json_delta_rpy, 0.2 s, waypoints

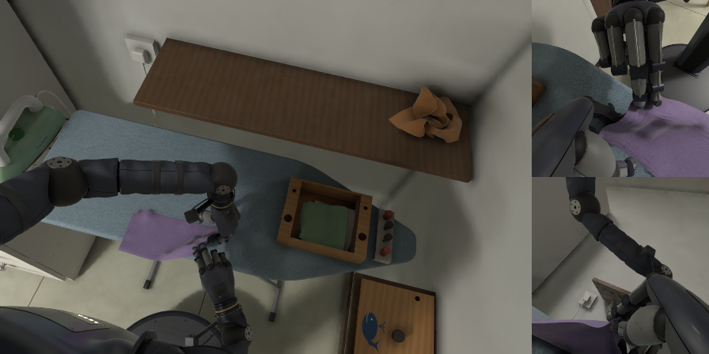R 347 -93 949, 77 56 -29, 24 17 96, 0, tips 14 39 125, 25 48 125, 6 50 127, -11 43 56, -22 42 51. L 419 -86 911, 4 55 -83, 42 75 51, 38, tips 15 -20 124, 24 -74 125, 6 -74 125, -10 -40 66, -21 -39 59. Base. Camera 120 -253 1833, 47 5 -88, 22 -97 7

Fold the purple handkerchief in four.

{"right": {"position": {"x": 0.2, "y": 0.1, "z": 0.2}, "rotation": {"roll": -0.3, "pitch": 0.4, "yaw": 0.0}, "thumb": {"thumb_x": 3.9, "thumb_y": 26.1, "thumb_z": -11.2}, "index": {"index_x": -5.6, "index_y": -11.8, "index_z": -5.2}, "middle": {"middle_x": -1.1, "middle_y": -15.2, "middle_z": -8.5}, "ring": {"ring_x": 0.2, "ring_y": -0.3, "ring_z": 0.0}, "little": {"little_x": 1.2, "little_y": -1.8, "little_z": 1.7}}, "left": {"position": {"x": -0.3, "y": -0.7, "z": -0.7}, "grip": 0.39, "thumb": {"thumb_x": 0.1, "thumb_y": -2.5, "thumb_z": 0.0}, "index": {"index_x": 0.0, "index_y": 2.0, "index_z": 0.0}, "middle": {"middle_x": 0.0, "middle_y": 2.5, "middle_z": 0.0}, "ring": {"ring_x": -0.2, "ring_y": 0.1, "ring_z": -0.4}, "little": {"little_x": 0.4, "little_y": 0.0, "little_z": 0.0}}, "base": {"forward": 0.1, "left": 0.0, "turn_left": 0.0}}
